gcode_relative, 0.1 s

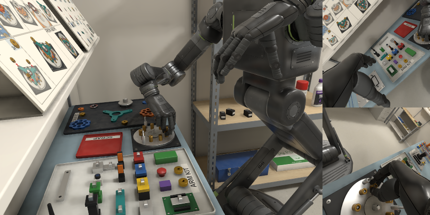R 341 -89 767, 0 0 -100, -30 95 0, 4, tips 15 36 124, 24 54 125, 6 57 125, -10 43 56, -22 42 51. L 302 263 1053, -1 0 -100, -91 41 1, 96, tips 15 12 123, 21 -106 124, 4 -106 125, -13 -107 122, -28 -104 102. Base. Camera 648 648 1185, -34 -86 -38, -92 38 -4

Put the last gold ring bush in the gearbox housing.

T1 G91 G1 X0.0 Y0.0 Z0.5 A0.0 B0.0 C0.0 S0.0
T1 M100 (thumb) -0.5 -5.5 1.5
T1 M100 (index) 0.5 2.6 1.0
T1 M100 (middle) 0.0 2.5 1.0
